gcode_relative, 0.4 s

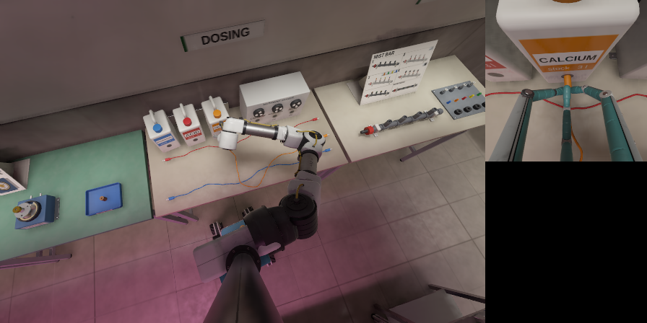R 574 -138 61, 54 -4 -84, -49 -83 -27, 7, tips 0 -4 198, 8 10 200, 12 -5 186. Base. Camera 32 -30 1078, 33 -14 -93, -39 -92 0

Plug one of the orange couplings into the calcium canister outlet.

G91 G1 X-0.4 Y0.1 Z-0.3 A0.0 B0.0 C0.0 S0.0
M100 (index) 0.9 -3.0 -1.0
